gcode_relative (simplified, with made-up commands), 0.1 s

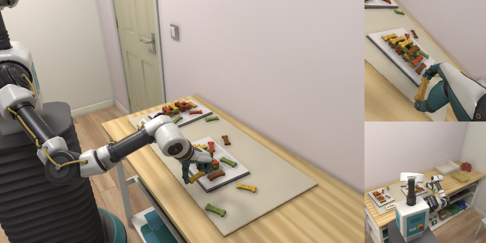R 529 -493 102, -1 0 -100, 95 32 -1, 65, tips 15 6 124, 24 85 126, 6 87 125, -10 43 56, -22 42 51. Base. Camera 245 -1152 734, 30 81 -51, 93 -37 -5

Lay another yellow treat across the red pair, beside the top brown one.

G91 G1 X0.1 Y0.5 Z2.3 A0.0 B0.0 C4.0 S49.5
